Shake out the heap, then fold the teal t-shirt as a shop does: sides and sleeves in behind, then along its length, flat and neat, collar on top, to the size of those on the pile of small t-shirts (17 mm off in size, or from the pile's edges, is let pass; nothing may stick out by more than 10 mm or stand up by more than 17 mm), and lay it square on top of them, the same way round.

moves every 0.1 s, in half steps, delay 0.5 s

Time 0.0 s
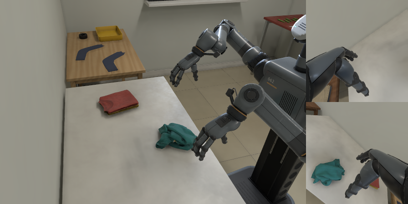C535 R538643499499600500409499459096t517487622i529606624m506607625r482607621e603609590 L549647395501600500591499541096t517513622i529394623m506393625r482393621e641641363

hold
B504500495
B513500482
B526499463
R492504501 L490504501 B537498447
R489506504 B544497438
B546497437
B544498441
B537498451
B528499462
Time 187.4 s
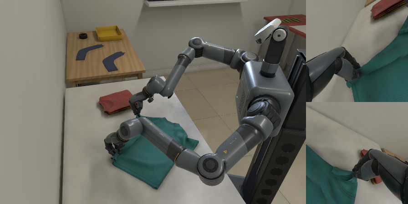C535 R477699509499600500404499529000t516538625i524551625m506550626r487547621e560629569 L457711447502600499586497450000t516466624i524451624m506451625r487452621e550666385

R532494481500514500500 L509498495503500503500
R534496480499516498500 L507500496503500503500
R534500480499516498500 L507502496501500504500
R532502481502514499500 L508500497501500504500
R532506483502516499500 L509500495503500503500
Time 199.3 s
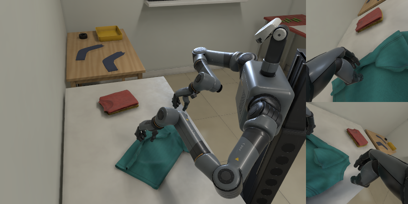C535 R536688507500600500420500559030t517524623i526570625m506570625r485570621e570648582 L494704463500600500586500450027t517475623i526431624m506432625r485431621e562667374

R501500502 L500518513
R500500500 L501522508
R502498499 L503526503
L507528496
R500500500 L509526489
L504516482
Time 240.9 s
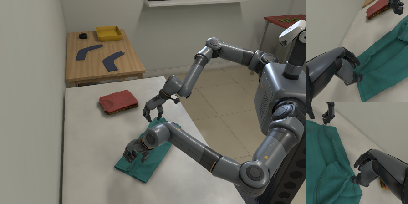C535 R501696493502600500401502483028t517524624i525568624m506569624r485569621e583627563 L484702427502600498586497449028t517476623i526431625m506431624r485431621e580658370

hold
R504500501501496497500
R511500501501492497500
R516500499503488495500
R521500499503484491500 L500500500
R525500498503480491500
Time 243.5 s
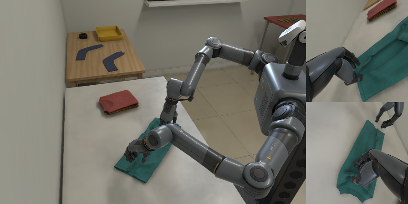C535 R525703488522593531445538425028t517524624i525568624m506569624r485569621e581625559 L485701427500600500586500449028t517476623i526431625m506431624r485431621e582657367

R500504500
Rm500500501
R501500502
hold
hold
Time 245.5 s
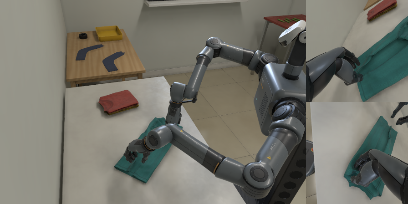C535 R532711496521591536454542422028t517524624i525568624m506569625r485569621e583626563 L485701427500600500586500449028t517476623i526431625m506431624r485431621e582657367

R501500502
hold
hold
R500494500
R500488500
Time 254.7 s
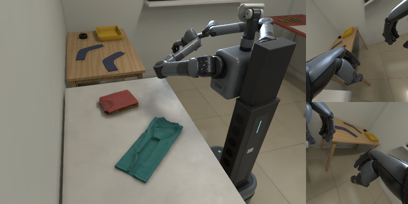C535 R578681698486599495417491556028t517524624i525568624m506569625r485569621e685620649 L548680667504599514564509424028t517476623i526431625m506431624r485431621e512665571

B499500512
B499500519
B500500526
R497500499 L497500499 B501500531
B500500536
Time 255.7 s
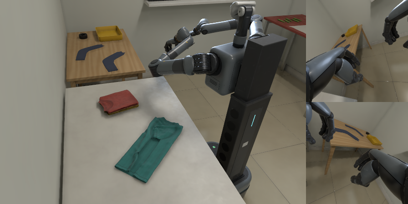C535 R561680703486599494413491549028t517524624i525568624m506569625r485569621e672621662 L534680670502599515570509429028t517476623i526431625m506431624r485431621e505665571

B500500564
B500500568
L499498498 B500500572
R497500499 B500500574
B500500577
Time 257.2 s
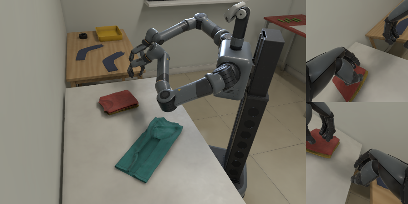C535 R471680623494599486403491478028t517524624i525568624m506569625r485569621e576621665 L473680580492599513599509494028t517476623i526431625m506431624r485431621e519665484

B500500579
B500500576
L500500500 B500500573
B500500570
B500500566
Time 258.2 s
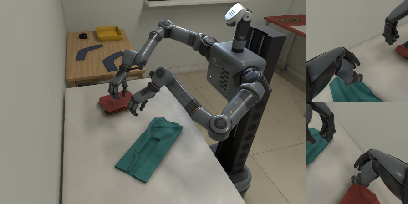C535 R454680518504599485435491424028t517524624i525568624m506569625r485569621e515621618 L481680485486599505583509555028t517476623i526431625m506431624r485431621e572665437

B500500537
R499500503 L499500503 B500500532
B500500526
B500500520
L499498503 B500500514
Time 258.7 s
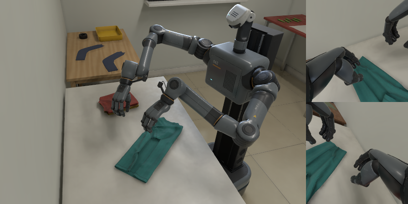C535 R464680483507599487453491412028t517524624i525568624m506569625r485569621e502621594 L497680456485599502569509571028t517476623i526431625m506431624r485431621e597665429

R499500504500502500500 L499498503500502500500 B500500508
hold
L501500502500500500500
hold
L500500500
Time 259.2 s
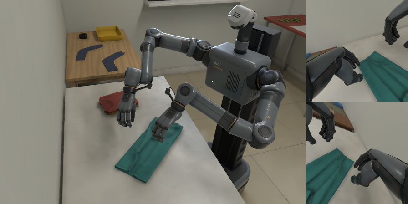C535 R472680465508599487464491407028t517524624i525568624m506569625r485569621e498621580 L508680443485599500561509579028t517476623i526431625m506431624r485431621e610665428

hold
hold
B502500500
B512500500
B526500500
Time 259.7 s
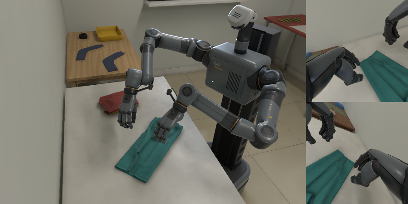C535 R473680464508599488464491407028t517524624i525568624m506569625r485569621e497621579 L510680442485599500560509579028t517476623i526431625m506431624r485431621e612665428

B534500500
B531500500
B517500500
hold
hold
hold
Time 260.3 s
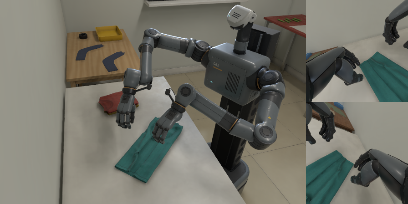C535 R470679461508599487464491407028t517524624i525568624m506569625r485569621e493621576 L506679439484599500560510579028t517476623i526431625m506431624r485431621e607665424

hold
hold
hold
hold
hold
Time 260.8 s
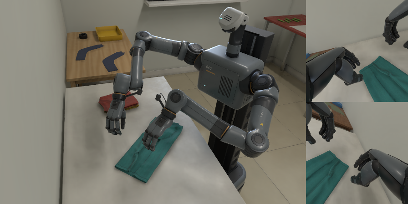C535 R462681454508599488464492407028t517524624i525568624m506569625r485569621e487620571 L499680432485599501560509579028t517476623i526431625m506431624r485431621e601665418

hold
R499504490 L497506492
R495512478502500499500 L492512484502500499500
R496516470504500499500 L490516476503500497500
R498518463504500499500 L490520470503500497500
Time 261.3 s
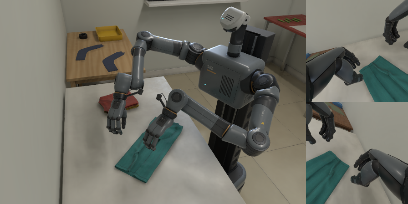C535 R462681455508599488464492407028t517524624i525568624m506569625r485569621e487621570 L499681432485599501560509579028t517476623i526431625m506431624r485431621e601665419

R496524457504498499500 L489526466504500499500
R493530454506498498500 L485532463506498498500
R492534452506500498500 L485536463505498496500
R493534454504500499500 L486538465503500497500
R492534458504500499500 L487538468503500497500
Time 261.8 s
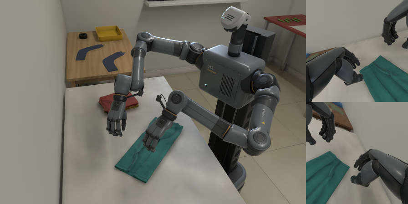C535 R462682451509599489464493407028t517524624i525568624m506569625r485569621e486622566 L498682430486599502560507580028t517476623i526431625m506431624r485431621e601665419

R494536462504500501500 L487538473503500497500
R492542465504500501500 L487542473504500499500
R491544467504500499500 L487544475504500499500
R493540473e514522453 L489542478504498499500
R495536478502500499500 L491536484e495502504
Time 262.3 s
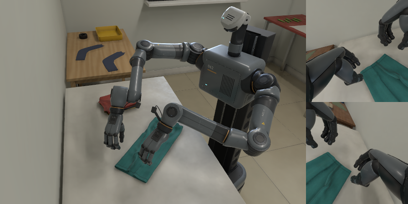C535 R460691439511599494465498406028t517524624i525568624m506569625r485569621e486628550 L494691420489599506560502580028t517476623i526431625m506431624r485431621e602666419

R497526484 L494528489502500499500
R499520490 L497518492
R499510496501500502500 L499510498
R499502498
R500498500500500500500 L500500500
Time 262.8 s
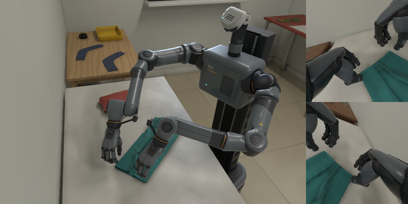C535 R458701430513599498465502406028t517524624i525568624m506569625r485569621e490635536 L491702414491599509560498580028t517476623i526431625m506431624r485431621e600669421

hold
R500500500
R500504500 L500502500
R500506500 L500506500
R500510500 L501512502
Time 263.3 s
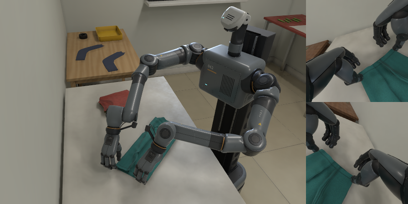C535 R458707427512599499465503406028t517524624i525568624m506569625r485569621e492638531 L490708411492599510559496580028t517476623i526431625m506431624r485431621e599669422

R500516500 L501516502
R500520500 L500520500
R500522500 L500522500
R502520499 L500520500
R503518501 L500518500
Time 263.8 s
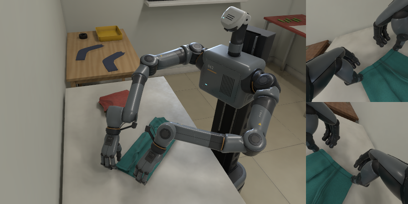C535 R458707427513599499465503406028t517524624i525568624m506569625r485569621e493639531 L490708411492599510559496580028t517476623i526431625m506431624r485431621e600669422

R501514502 L500514500
R500510500 L500510500
hold
Rt500501500m500501500 Lt500499500
hold
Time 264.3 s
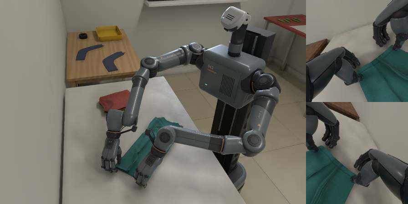C535 R458713427513599499465504406028t517524624i525568624m506569625r485569621e493642530 L490714411492599510560496580028t517476623i526431625m506431624r485431621e600671423

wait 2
Rm500501500
Rt500501499 L499502498
hold
Rm500501501 L499502498
hold
Lt500500501
Rm500502501
Rt499501501 L500504500
R500502500 L500506500
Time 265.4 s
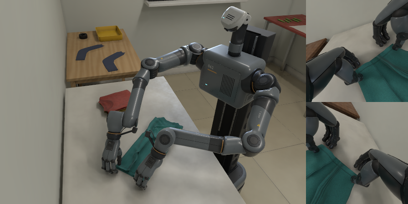C535 R458714427512599499465503406027t517525623i525568624m506568624r485569621e494643530 L490716411492599510559496580027t517475623i526431625m506431624r485431621e600672423

hold
R500504500 L499506498499500498500t500500499
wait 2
R501504502t500504499i500499500m500498500r500496500 L501504502t500497500i500503500m500503500r500502500
R501504504t500506500i500497501m500495500r501494500 L501504504t500495500i499505500m500505500r500504500
R502504506 Li499506500r500504500
R502504506t500504500i500495500m500495500r501494500 L503504503498500501500t500496500i499506500m500505500r500504500
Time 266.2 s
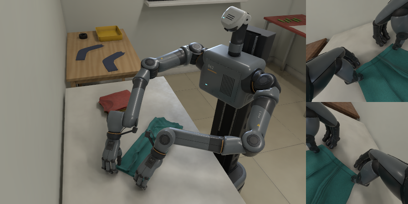C535 R458714427512599499465503406026t516526624i525568624m506569625r485569621e494643530 L490716411492599510559496580027t517475624i526431625m506431624r485431621e600672423

R501504504498500501500t500505500i499493500m500495500r501494500 Lt500496500i499506500m500505500r500504500
R501504504t500505500i499493500m500495500r501494500 L503506501t500496500i499506500m500505500r500504500
R501504504t500505500i499494500m500495500r501494499 L503506503t500496500i499506500m500505500r500504500
R501504504t500506500i499493500m500495500r501494499 Lt500495500i499506500m500505500r500504500
R501506504t500506500i499493500m500495500r501494500 L501506502499500503500t499495500i499507499m500505500r500505500
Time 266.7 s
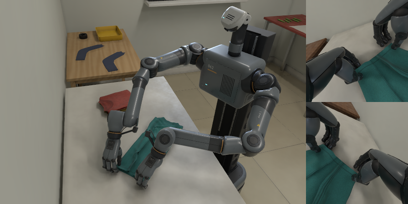C535 R458714427512599499465503406018t516531624i525566625m506565625r486563621e493642531 L490716412492599510559496580019t517472624i525436625m506436624r486435621e600672423

R501506504t500506499i499493499m500494499 L503506501t499495500i499507499m500505500r500505500
Rt500507499i499492498m500494499r500495500 L503506501t500494500i499506499m500506500r500505500
Rt500508499m500494499 Lt500494500m500506500r500505500
R500506500500500500500t501503499 Lt500493499m500506499r500505500
Ri500498499m500494499 Lt500493498i500505499m500503499r501506500
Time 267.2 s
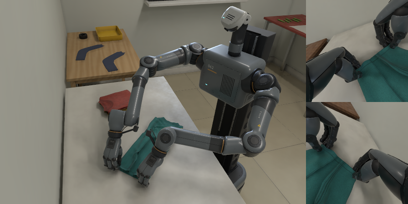C535 R459714429512599498465502406004t516537624i524556626m506557625r487554621e492642533 L491716413492599509560497580007t517467624i524445625m506443625r486441621e601673423

Rt501510497i500495498m500497498 Lt501487496i499508497m500504498
Rt502516496i499493498m500497498 Lt501482494i499511496m500505497
Rt502519494i499490497m500496497
hold
Lt502483494
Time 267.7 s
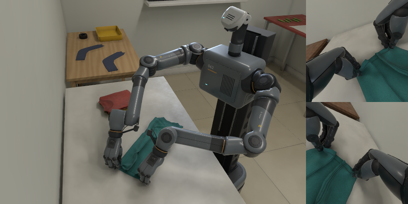C535 R459714429512599498465502406000t516538625i524551625m506553625r487548621e492642533 L491716413491599509560498580000t517464625i524449625m506449626r487449621e601673423

Rt502518494
R498506501
hold
hold
hold
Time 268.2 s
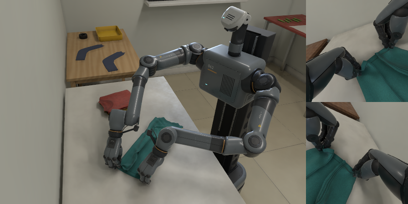C535 R459714429512599498465502406000t516540625i524550625m506553625r487548621e491642534 L491716413491599509560498580000t516463624i524450625m506450625r487452621e601673423

R498502501500500500500m500494498 L499502498
R498496501 L499496498
R500488500498500501500 L500488500
R501478502i499491496 L503478501498500501500
R502472506498500501500t503517494 L504470505496500501500
R504468507496500501500 L503468508497500503500
R504468507494500502500e492474520 L504470507497500503500e505488490
R505470509494500502500 L505470509497500503500
R506472513496500501500 L508470510495500504500
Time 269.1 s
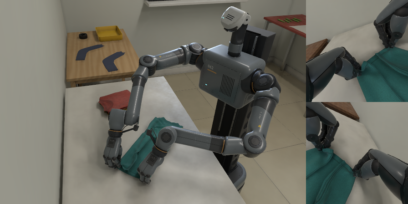C535 R459713429512599497465501406000t515541624i524550625m506552625r487548621e491641535 L491715413491599509559498580000t516463624i524450625m506450625r487452621e601673423

R507472515496500501500 L508472512
R506476513496500501500 L508474512496500501500
R506480513496500501500 L508478512496500501500
R505484509 L507484508
R504488507498500501500 L504490507498500501500
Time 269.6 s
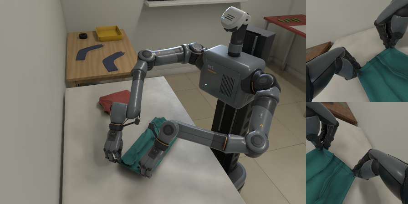C535 R460705430511599494465498406000t515541624i524549624m506551625r487548621e489635540 L492707414489599506559502580000t516463624i524450625m506450625r487452621e603671421

R503494503 L501494504
L501498502
hold
hold
hold
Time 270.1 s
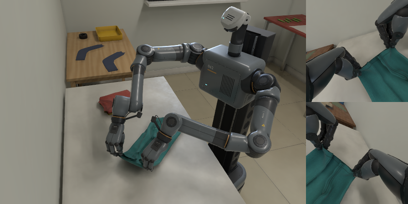C535 R461698434509599490465494407000t515541624i524549624m506551625r487548621e487631546 L494700418487599502559506580000t516463624i524450625m506450625r487452621e604670420

hold
R501492504 L503494503
R503486509498500501500 L505486509499500503500
R507476515 L508478516
R511470522496500501500 L511472522498500501500
R515466527496500501500 L513466525496500501500
R516466530496500501500 L516464528495500504500
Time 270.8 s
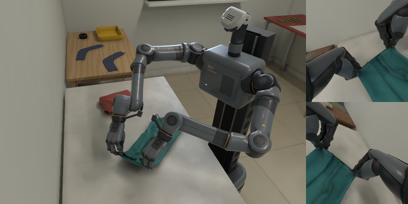C535 R462697434509599489465493407000t515541624i524549624m506551625r487548621e487631547 L494699418487599502559507580000t516463624i524450625m506450625r487452621e604670420

R516466530496500501500 L517464532
R517468532496500501500e502478544 L518468534497500503500e501492496
R518470534496500501500e503480546 L518470534497500503500
R520474535496500499500e504482543 L520472534496500501500
R521476537496500499500 L521474537
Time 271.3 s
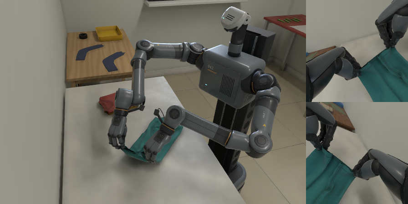C535 R464691439508599487465490407000t515541624i524549624m506551625r487548621e486627554 L497693423485599500559509580000t516463624i524450625m506450625r487452621e605669419

R519476538 L520478540498500501500
R521478539498500501500 L520480542
R522482541498500501500 L523482543498500501500
R523486543498500501500 L525484542496500501500
R523488543 L525488542
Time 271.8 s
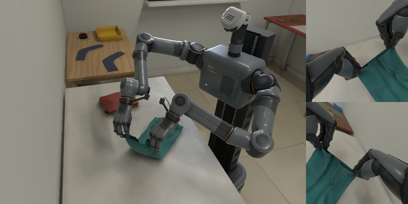C535 R469682448506598483465486407000t515541624i524549624m506551625r487548621e486622567 L502684432482598496559514580000t516463624i524450625m506450625r487452621e605668418

R523490543 L523492543
R524492540 L522494541500500500500
R521496537 L521494537e491500505
R517498532 L517496532e491498503
R515498525 L513498525
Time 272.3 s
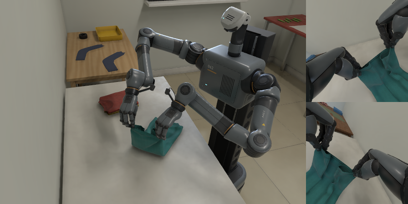C535 R475677459505598480465483408000t515541624i524548624m506551625r487548621e489619580 L508678443480598494559517579000t516463624i524450625m506450625r487452621e603669420

R510500518 L509500516
L505500509
hold
hold
hold
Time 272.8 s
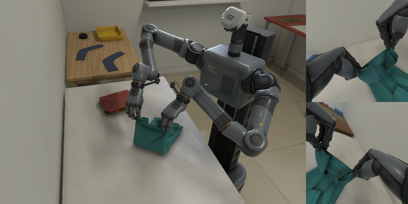C535 R481675470505598480465483408000t515541624i524548624m506551625r487548621e493618591 L513677454480598493559518579000t516463624i524450625m506450625r487452621e600669421

hold
hold
B497500499
B486500493
B471500485
R507494508498500501500 B460501479
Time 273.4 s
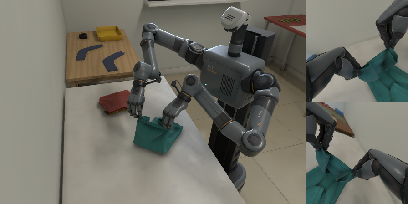C535 R482675472505598480465483408000t515541624i524548624m506551625r487548621e494617593 L515677456480598493559517579000t516463624i524450625m506450625r487452621e600670422

B459501478
B468501483
B484500493
R492508488
hold
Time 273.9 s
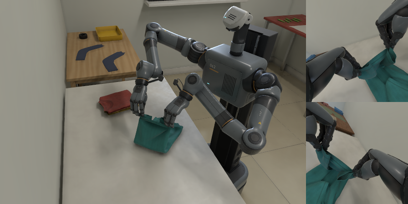C535 R486676480505598481463484409000t515541624i524549624m506551625r487548621e499617599 L518677463480598495561516578000t516463624i524450625m506450625r487452621e602670426

hold
hold
hold
hold
hold
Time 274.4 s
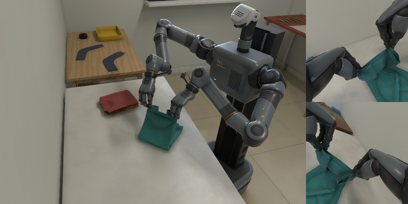C535 R494675494504598479459483411000t515541624i524549624m506551625r487548621e514617614 L525676476479598495564518575000t516463624i524450625m506450625r487452621e607670435

hold
hold
hold
hold
hold
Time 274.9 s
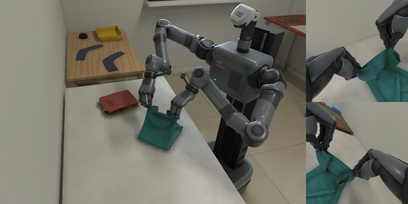C535 R494675493504598479459483410000t515541624i524549624m506551625r487548621e513617613 L525677475480598495564517575000t516463624i524450625m506450625r487452621e607670435

hold
hold
R501504502 L501504502
R501510502499502498500 L503510503
R501516502 L504516507501498502500
